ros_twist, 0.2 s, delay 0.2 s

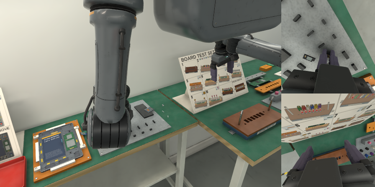R 239 -350 175, 1 -20 -98, -4 -98 20, 94. L 280 192 16, 0 0 -100, -67 74 0, 11. Base. Camera -362 405 587, 78 -38 -49, -46 -89 -6

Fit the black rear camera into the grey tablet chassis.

right_twist: {linear: {x: 0.000, y: 0.000, z: 0.000}, angular: {x: 0.00, y: 0.00, z: 0.00}}
right_gripper: {position: 0.094}
left_twist: {linear: {x: -0.004, y: 0.001, z: 0.042}, angular: {x: 0.00, y: 0.00, z: 0.00}}
left_gripper: {position: 0.009}
cmd_vel: {linear: {x: 0.000, y: 0.000}, angular: {z: 0.00}}
